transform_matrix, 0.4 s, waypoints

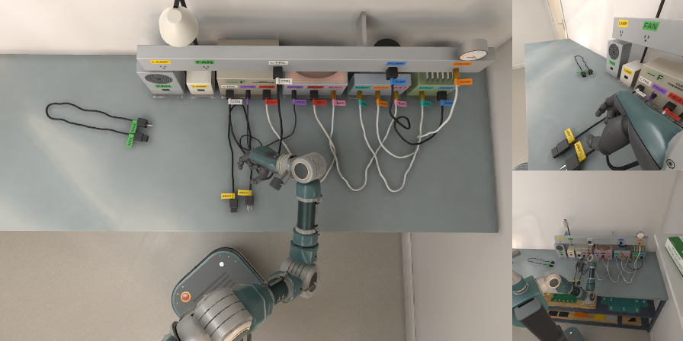R 288 -434 966, 4 58 -81, 100 -5 1, 24, tips 15 20 124, 15 74 125, 6 44 74, -10 40 66, -21 39 60. Base. Camera 163 -352 2125, 10 -9 -99, -67 -74 0
matrix: 0.041 0.998 0.036 0.288 0.811 -0.055 0.583 -0.434 0.584 0.006 -0.812 0.966; gripper: 0.024; thumb: 0.015 0.020 0.124; index: 0.015 0.074 0.125; middle: 0.006 0.044 0.074; ring: -0.010 0.040 0.066; little: -0.021 0.039 0.060
base: 0.000 0.000 0.000

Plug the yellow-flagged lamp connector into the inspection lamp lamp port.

matrix: -0.317 0.923 -0.219 0.292 0.754 0.385 0.532 -0.406 0.576 0.003 -0.818 0.958; little: -0.022 0.039 0.059
